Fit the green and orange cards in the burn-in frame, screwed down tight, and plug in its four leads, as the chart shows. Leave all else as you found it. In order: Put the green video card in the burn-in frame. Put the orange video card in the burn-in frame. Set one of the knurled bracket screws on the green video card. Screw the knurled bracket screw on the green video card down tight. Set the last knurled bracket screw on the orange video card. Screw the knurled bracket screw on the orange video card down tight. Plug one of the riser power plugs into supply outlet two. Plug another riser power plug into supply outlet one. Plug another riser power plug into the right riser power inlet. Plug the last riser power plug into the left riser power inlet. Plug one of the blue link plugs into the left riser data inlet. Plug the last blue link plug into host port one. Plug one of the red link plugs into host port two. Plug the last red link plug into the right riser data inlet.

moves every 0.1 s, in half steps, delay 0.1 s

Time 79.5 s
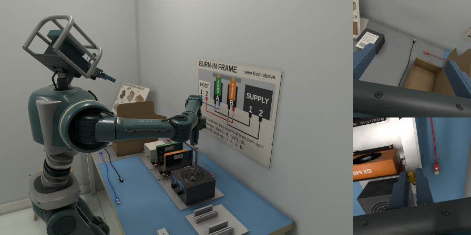C518 R520627535500600500587500549012e501580463 L401560621568551552561500421110e318592602

R500506500
R500506500
R500506500
R500504500
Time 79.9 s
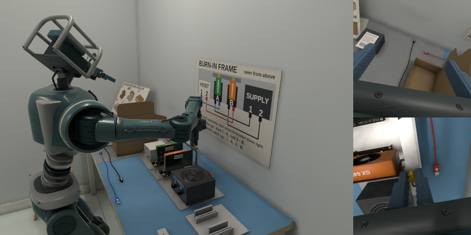C518 R520628535501600500587499549012e501580463 L401560621568551552561500421110e318592602

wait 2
R500498498
R500490498
R500482500
R500474500
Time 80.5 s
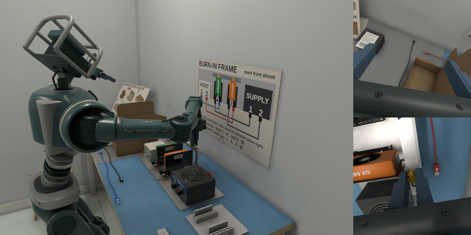C518 R520628535500600500587500549012e501580463 L401561621568551552561500421110e318592602

hold
R498478500
hold
hold
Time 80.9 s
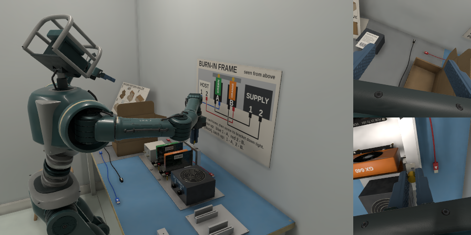C518 R520625535500600500587500549012e501578463 L401560621568551552561500421110e318592602

hold
hold
R500506498
R500510498
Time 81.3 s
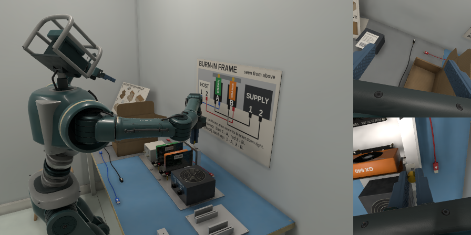C518 R520625535500600500587500549012e501579463 L401560621568551552561500421110e318592602

R502510498
R500508500
R500508500
R500506500
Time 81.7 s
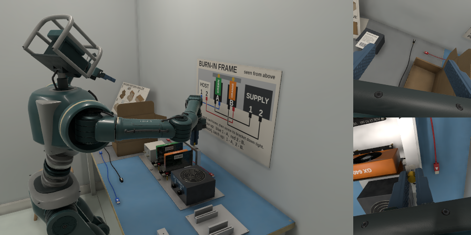C518 R520627535500600500587500549012e501580462 L401560621568551552561500421110e318592602

R500506500
R500506500
R500506498
R500506498
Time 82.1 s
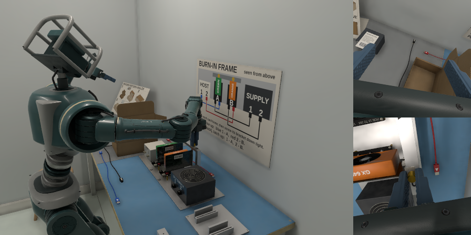C518 R520628535500600500587500549012e501580462 L401560621568551552561500421110e318592602

hold
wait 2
R498498498
R500490498
R500482498
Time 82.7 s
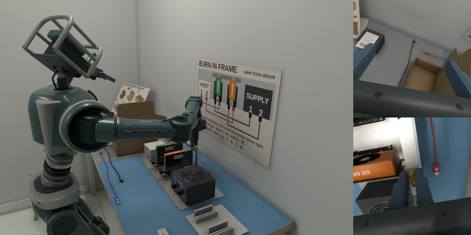C518 R520628535501600500587500549012e501580462 L401561621568551552561500421110e318592602

R500474498
hold
R498478498
hold
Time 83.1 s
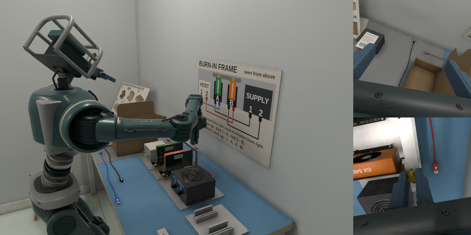C518 R520625534501600500587499549012e501579462 L400560620568551553561500421110e318592602

hold
hold
hold
R500504502
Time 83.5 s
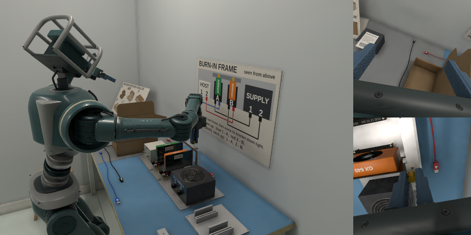C518 R520625534500600500587500549012e501579462 L401560621568551552561500421110e318592602

R502508502
R500510500
R500508500
R500508500
